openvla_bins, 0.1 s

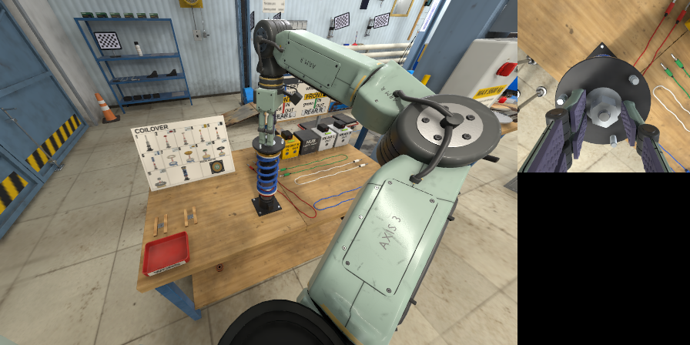R 33 -118 554, 0 75 66, 41 -60 69, 37. Base. Head 17 41. Camera 624, 0 -76 -66

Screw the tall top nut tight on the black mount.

128 128 128 127 95 99 80 128 128 128 128 128
